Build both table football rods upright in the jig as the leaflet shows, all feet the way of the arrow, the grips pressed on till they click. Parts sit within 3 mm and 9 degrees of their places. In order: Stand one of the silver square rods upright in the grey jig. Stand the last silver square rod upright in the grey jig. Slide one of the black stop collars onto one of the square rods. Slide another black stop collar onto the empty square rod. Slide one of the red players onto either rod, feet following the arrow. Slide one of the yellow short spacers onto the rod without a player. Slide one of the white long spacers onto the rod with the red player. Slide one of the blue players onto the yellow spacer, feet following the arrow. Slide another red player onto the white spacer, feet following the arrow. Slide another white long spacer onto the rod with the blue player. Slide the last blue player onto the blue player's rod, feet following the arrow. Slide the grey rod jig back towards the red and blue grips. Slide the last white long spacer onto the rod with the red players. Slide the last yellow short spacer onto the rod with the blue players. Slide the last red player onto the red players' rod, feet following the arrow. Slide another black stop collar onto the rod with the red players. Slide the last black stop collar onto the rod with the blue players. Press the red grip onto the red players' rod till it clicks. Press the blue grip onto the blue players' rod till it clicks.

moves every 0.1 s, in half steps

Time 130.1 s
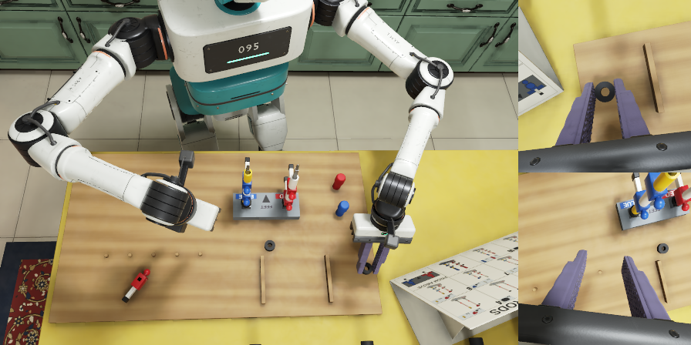C563 R482719334511595528593500463049e413671354 L584753312499592460400500502027e614690409

R424558442489512505500
R424558442489512505500
R425558444490512506500
R425560444490512506500
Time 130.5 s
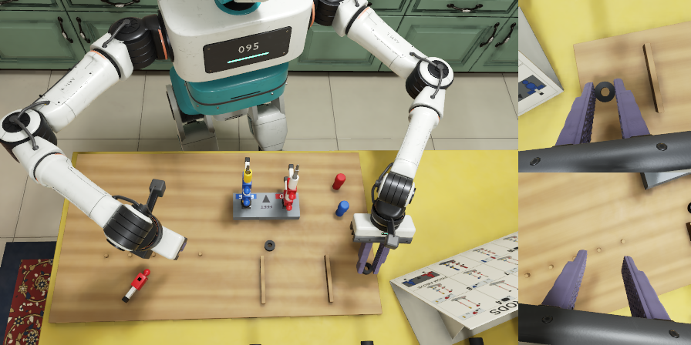C563 R465732322510598520589500455049e404676358 L584753312499592460400500502027e614690409

R426564446489512505500
R429568449491510504500e473514518
R433570452492510506500
R441570457492510506500
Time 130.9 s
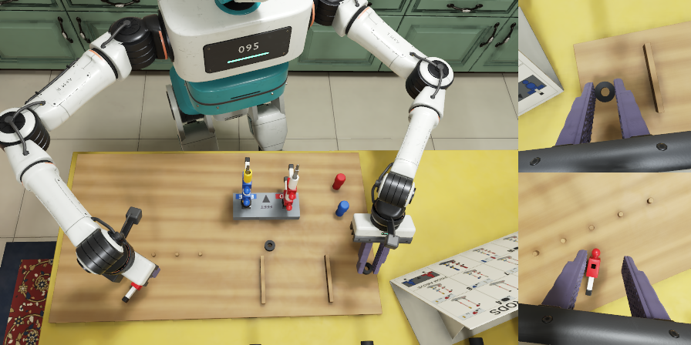C563 R450747311508599513585500448049e399680361 L584753312499592460400500502027e614690409

R452572468493508505488
R471568482
R489560494498502501500
R499534498
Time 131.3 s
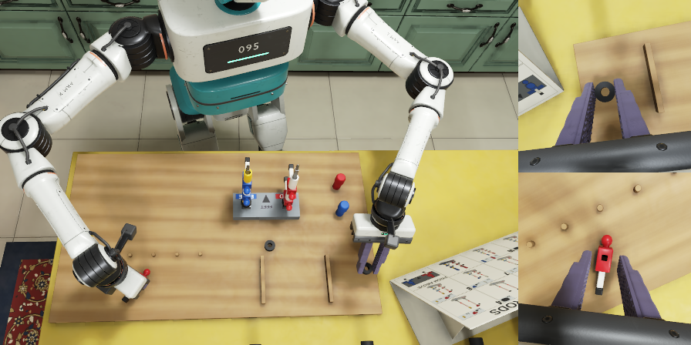C563 R445761308507599511584500445037e398685362 L584753312499592460400500502027e614690409

R502510499
hold
hold
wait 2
R500516500
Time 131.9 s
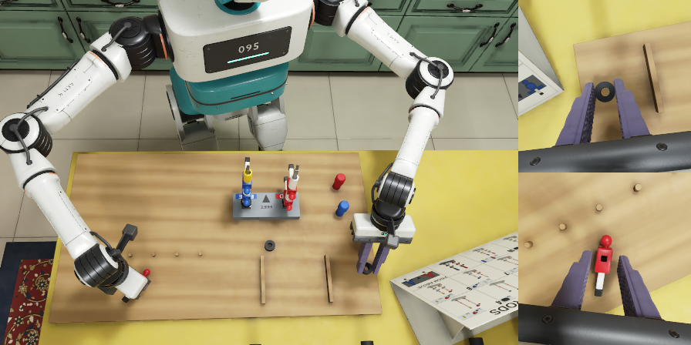C563 R445761308507599510583500445037e398686362 L584753312499592460400500502027e614690409

R500534500
R500536500
R498526501
R500514500
